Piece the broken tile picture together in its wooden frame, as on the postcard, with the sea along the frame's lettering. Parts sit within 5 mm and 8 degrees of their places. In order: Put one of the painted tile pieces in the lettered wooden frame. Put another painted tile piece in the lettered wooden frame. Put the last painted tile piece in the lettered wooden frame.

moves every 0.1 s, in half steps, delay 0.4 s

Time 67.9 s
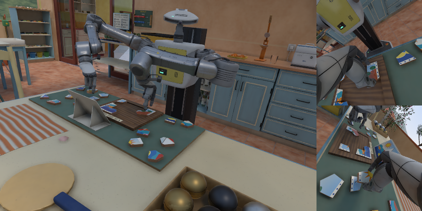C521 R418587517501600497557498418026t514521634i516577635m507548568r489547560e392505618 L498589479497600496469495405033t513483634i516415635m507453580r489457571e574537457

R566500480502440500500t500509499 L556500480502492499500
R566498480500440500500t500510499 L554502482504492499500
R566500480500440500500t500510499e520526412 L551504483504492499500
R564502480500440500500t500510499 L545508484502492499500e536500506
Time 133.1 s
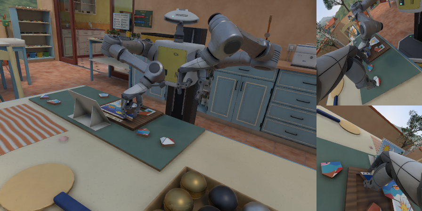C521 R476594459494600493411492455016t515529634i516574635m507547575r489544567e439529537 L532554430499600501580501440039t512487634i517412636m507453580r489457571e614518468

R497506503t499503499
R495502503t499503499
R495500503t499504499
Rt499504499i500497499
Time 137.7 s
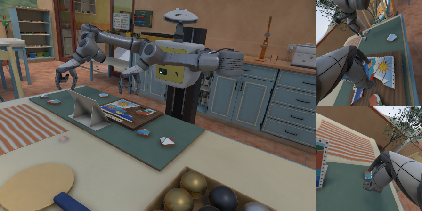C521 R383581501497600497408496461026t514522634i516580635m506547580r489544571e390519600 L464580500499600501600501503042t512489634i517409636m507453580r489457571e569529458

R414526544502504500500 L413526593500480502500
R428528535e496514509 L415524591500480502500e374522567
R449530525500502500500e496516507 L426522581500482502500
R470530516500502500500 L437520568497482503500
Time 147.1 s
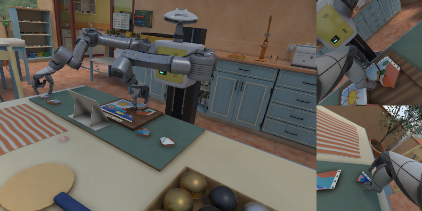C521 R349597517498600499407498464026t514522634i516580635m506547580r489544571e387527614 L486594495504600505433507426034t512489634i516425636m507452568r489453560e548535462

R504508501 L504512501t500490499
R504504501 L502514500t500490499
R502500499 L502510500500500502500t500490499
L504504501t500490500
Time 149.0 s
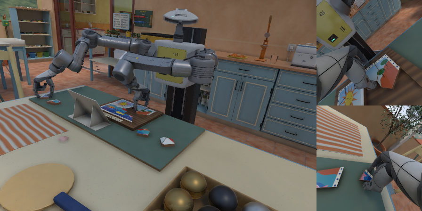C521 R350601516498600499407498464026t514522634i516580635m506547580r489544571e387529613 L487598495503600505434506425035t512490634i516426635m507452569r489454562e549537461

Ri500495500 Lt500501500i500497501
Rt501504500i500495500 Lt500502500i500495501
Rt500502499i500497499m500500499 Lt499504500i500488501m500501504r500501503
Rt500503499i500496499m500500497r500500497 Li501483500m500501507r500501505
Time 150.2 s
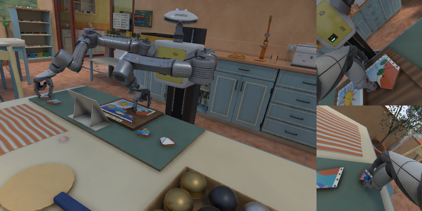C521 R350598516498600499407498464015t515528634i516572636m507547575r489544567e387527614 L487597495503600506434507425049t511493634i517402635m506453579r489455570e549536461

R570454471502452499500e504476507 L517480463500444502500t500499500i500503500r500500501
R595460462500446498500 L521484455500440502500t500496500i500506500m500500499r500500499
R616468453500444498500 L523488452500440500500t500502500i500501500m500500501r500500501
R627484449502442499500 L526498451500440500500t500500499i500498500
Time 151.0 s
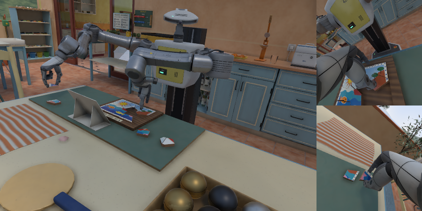C521 R372581507499600500434499425015t515529634i516572635m507547574r489545566e388519615 L491589483500600506487506401042t512490634i516411635m507453580r489457571e571530458

R633500449501442496500t500505499 L521500452500440500500e566488509
R631500448503442497500t499505499 L522500450500440500500e565482513
R631498446502442499500t499505499e524496415 L522498450498440500500
R631496446502442500500t499505499e528498412 L522498450498440500500
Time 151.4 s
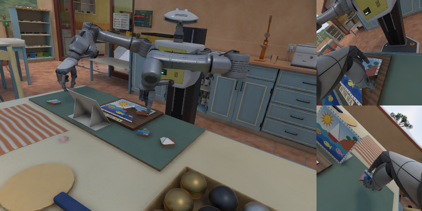C521 R399580496499600502469502405015t515529634i517572636m507547574r489545565e389517605 L495589472498600505530505405043t512490634i516408635m507453580r489457571e587528459

R631496446502442500500t499506499e536498408 L521498452498440501500
R629500448502442499500t499506499e543504403 L521500452498440501500
R629500448500442498500t499506499i500495499 L521498452498440500500
R629502448500444500500t499505499 L519498453498440500500
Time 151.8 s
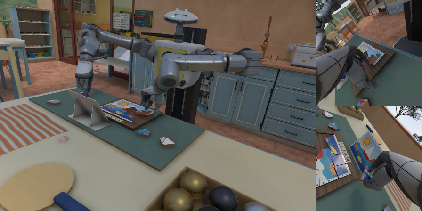C521 R429580483498600504516504401015t515529634i517572636m507547574r489545565e394517589 L500589460497600504572504430043t512490634i516408635m507453580r489457571e600523462

R627512449502444500500t499505499 L519496453498442500500
R622518452502442500500t500506499 L519498455498444500500
R606524459500442500500t499506499e572540412 L518498457498446500500
R588526467500444502500t499506499 L516498458498448500500
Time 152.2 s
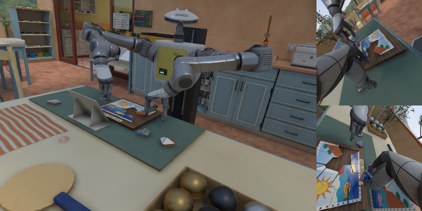C521 R456581472496600504554506416015t515529634i516572636m507547574r489545565e404518569 L505590450497600502594504467043t512490634i516408635m507453580r489457571e610520465

R561526477500448502500t499505499 L515498460498448500500
R540528489498454501500t499505499 L515500462498450500500
R517528496498470500500t499505499 L515500462498450500500
R506522501498484500500t499505499 L515500460498450500500
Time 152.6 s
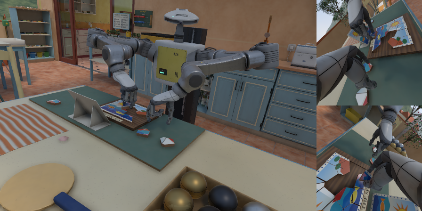C521 R476585464494600504581507441015t515529634i516572636m507547574r489545565e419526550 L508589441497600501600503501043t512490634i516408635m507453580r489457571e615517468

R499518504500494500500t499505499 L515502460498446500500
R500510502t499505499 L515506460499444498500
R500504502t499505499 L512510464499442498500e488514491
Rt499505499 L509512469499444498500
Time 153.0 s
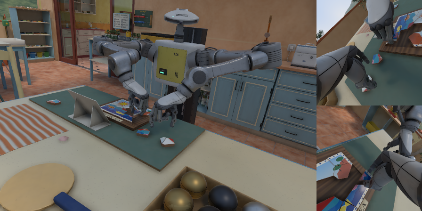C521 R483591461493600502594508466015t515529634i516572636m507547574r489545565e425533545 L512590432497600500593503537043t512490634i516408635m507453580r489457571e618518470

Rt499505499 L507514479499446498500
Rt499505499 L505514487498452500500
Rt498505499 L501516494496468499500
Rt498505499i501494499 L500514500497484497500
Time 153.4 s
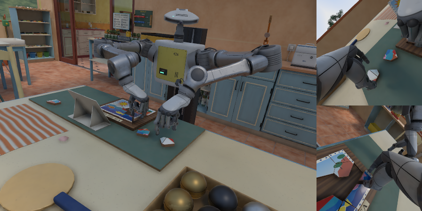C521 R484594461492600502594508467015t515529634i516572636m507547574r489545565e425534544 L515591424498600500571502570043t512490634i516408635m507453580r489457571e617521468

Rt498506499 L500510502499494498500
Rt498506499 L499504504
Rt499506499
Rt499505499 L499498504500500500500
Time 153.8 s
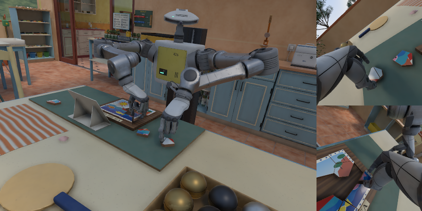C521 R483593461492600502594508467015t515529634i516572636m507547573r489545565e425534544 L516595421498600498547502588043t512490634i516408635m507453580r489457571e614524466

Rt498505499 L500498502
Rt498506499
Rt498506499
Rt498506498
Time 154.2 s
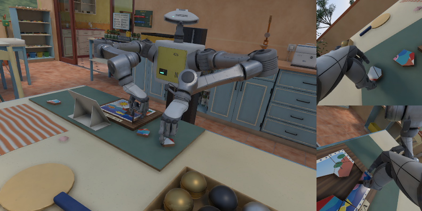C521 R483593461492600502594508467015t515528635i516572636m507547573r489545565e425534544 L516596421499600499547502588043t512490634i516408635m507453580r489457571e614524466

R497498503t498506498 L499498504
R497498505t498505499 L497498505
Rt498505499
Rt498506499 L499496504
Rt498506499i501495499
Rt498506499
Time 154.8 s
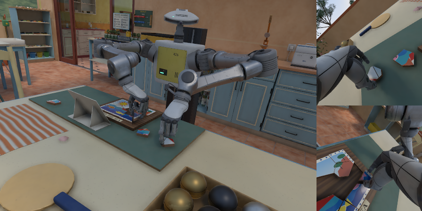C521 R483593461492600502594508467015t515528634i516572636m507547573r489545565e425534545 L516596421499600498547502588043t512490634i516408635m507453580r489457571e613525466

R499500504500498502500t498506499 L500500502
R497502505t498506499 L499504504
R496502507498498501500t498506498 L499508506
R496502507498500501500t498506498 L499512506
R497504505498500501500t498505499 L499512504
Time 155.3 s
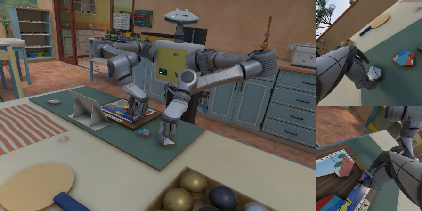C521 R483593461492600502594508467015t515528635i517572636m507547573r489545565e425534545 L516596421499600498547502588043t512490634i516408635m507453580r489457571e613525466

R499506504t498505499 L500512502
R500508502t498506499 L501510502
Rt498506499 L500506502
R500502502t498506499 L500502502
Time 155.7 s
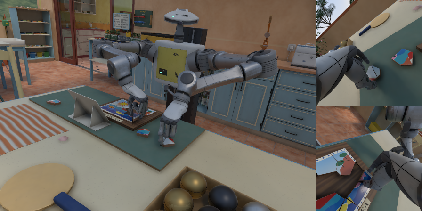C521 R482594462491600501594509468015t515529634i517572636m507547573r489545565e424534545 L515598422499600499547502588043t512490634i516408635m507453580r489457571e613526466

R500502500t498506499
R499502498t498506499
R499500498t498506499
R499500498t498505499e507500496
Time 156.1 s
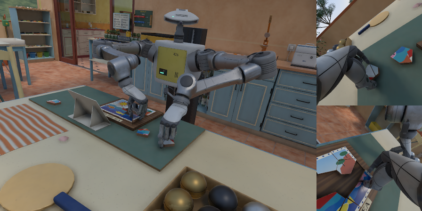C521 R482596462491600500594509468015t515528634i517572636m507547573r489545565e424535545 L515601422499600499547502588043t512490634i516408635m507453580r489457571e613527465

Rt498505499e508496494
Rt498505499
Rt498506499
Rt498506499
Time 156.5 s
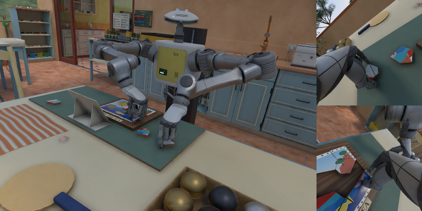C521 R482596461491600500594509468015t515528635i517572636m507547573r489545565e425535545 L515601422499600499547502588043t512490634i516408635m507453580r489457571e613527465

Rt499503499i500497499 Lt500499500i500504500
Rt500499500i500499500 Lt501498500i500506500
Ri500501500
Rt500499500 Li500505500
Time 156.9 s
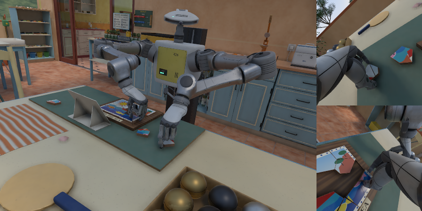C521 R482596461490600500594509468015t515528635i517572636m507547573r489545565e425535544 L515601422499600499547502588043t512490634i516409635m507453580r489457571e613527465

Rt500499500i500501500 Lt501498500i500505500
Rt500498500i500501500 Li500505500
Rt499494500i500505500 Lt501498500i500505500
R499500504t499493500m500500502r500499503 Lt501497500i500505500
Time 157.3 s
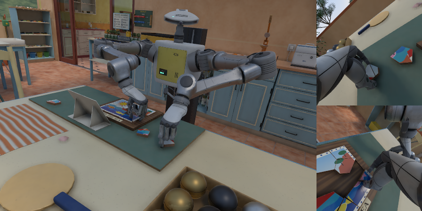C521 R482596461490600500594509468016t515528635i517573636m507547573r489545565e425535544 L515601422499600499547502588039t512489634i516415635m507453580r489457571e613527465

Ri499503500r500499505 Li500504500
Rm500500505r500499505 Lt500499500i500501500
Rt500501500i499500500m500500502 Lt500495500i500505499m500500498r500500498
Rt500503500m500500502 Lt500493500i501508499m500500496r500500497
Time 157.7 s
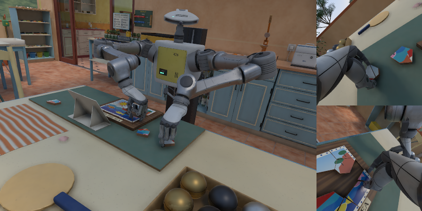C521 R482597461491600500594509468023t514523634i517577636m507547574r489544566e425535544 L515601422499600499547502588035t512487634i516420635m507453580r489457571e613527465

R500494502i500500499m500500503r500500501 L500490502t500493500r500500497
R500486502 L500478502t500491499i500508499m500500497r500500497
R497478503 L499466504498502500500t500490499i500508499m500500497r500500497
R492474506 L499460504t500491499m500500497r500500497e500480502
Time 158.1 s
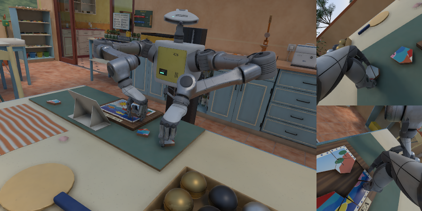C521 R482597461491600500594509468024t514522634i516577636m507547578r489543571e425535545 L515601422499600499547502588033t512487634i517421635m507453577r489457569e613527465

R479474512500502498500t500496500i500504501 L498458510500512500500t500491499m500500497r500499497e503476505
R459476517t499493500i500507501 L493460515500528500500t500492499i501509498m500500497r500499497e508474508
R434480526499504498500t499490499i500510500 L485466527498544501500t500492499m500500497r500499497
R417482532499504498500t499491500i500509500 L477470538498554501500t500491499m500500497r500499498
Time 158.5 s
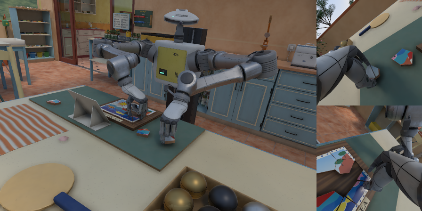C521 R481593461491600500594509468022t514524634i516578635m507546580r489543571e424533545 L515595422499600498547502588033t513486634i516421636m507453574r489457566e613524466

R403488537500504498500t499494500 L470478551500560502500t500491500i501508499m500499498r500499498
R399494538501504496500e451508552 L466486558499560504500t500491500r500499499
R399498538501504496500e455508551 L466492560499560504500t500491499m500499499r500499499
R398500540500504498500e459504552 L466496560499562504500t500491499
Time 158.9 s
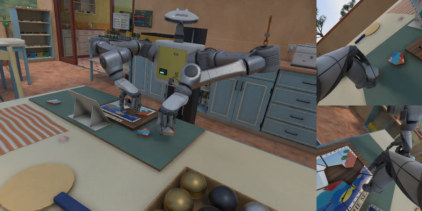C521 R469589465492600500594507466037t513514634i516588636m507547580r489543571e416532552 L513589427498600497570503571033t512487634i516422635m507453570r489455562e616520468

R399500538500504498500 L465498562501562504500t500491499
R399498538500504498500 L463498561501560502500t500491499
R399498538500504498500 L463496561501560502500t500491499
R398498540500504498500e475508537 L463496561501562502500t500491499
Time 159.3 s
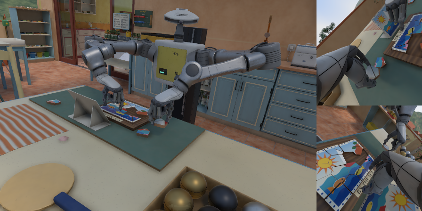C521 R448589473494600500593505463041t512511634i516590636m507547580r489543571e405533564 L505587438495600498593506535033t513486634i516422635m507452568r489454561e616517469

R398500540500504498500e479504536 L463498563501562502500t500491499
R399498538500504498500e484504533 L463498563501562502500t500491499
R399500538500504498500e486508524 L463500563503562503500t500491499
R399496538500504498500e490504518 L463498561503562503500t500491500
